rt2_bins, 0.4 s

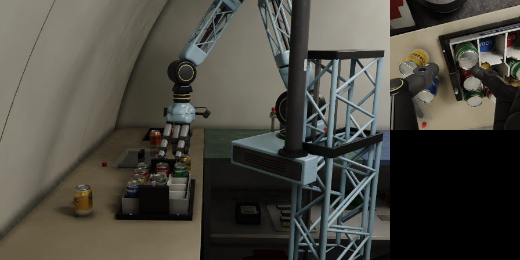R 314 337 984, -1 2 -100, -53 85 2, 56, tips 0 -40 176, 30 123 158, 0 38 178, -30 120 162. Base. Camera -754 1198 1362, 74 -64 -22, -65 -76 0

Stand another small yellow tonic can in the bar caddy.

0 161 97 127 127 130 225 161 128 128 128 128 130 126 128 128 128 128 130 126 128 128 128
